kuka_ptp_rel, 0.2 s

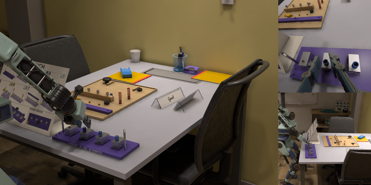R joints 120 57 50 127 10 25 64, 307 -266 88, 65 32 -69, 44 -90 0, 27. Torso joints 338. Base. Camera -712 -1403 762, 72 60 -34, 63 -78 -2

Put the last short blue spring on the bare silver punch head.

PTP_REL {A1 -2.73, A2 -4.68, A3 3.06, A4 2.10, A5 3.15, A6 -1.63, A7 3.56}
